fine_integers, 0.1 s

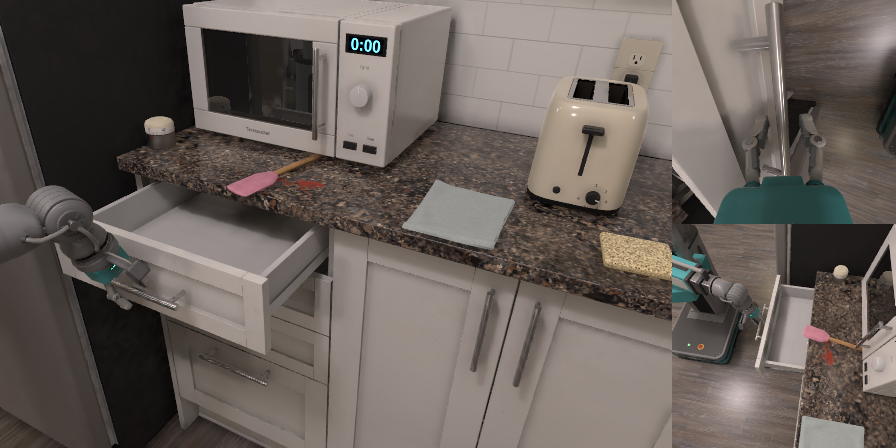R 196 586 802, 10 39 -91, 0 -92 -39, 34. Camera 785 131 1318, -38 79 -49, 89 45 3
19607,58628,80215,-27331,293,-1320,3428

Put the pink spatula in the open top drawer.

19603,58637,80683,-27330,294,-1316,3429
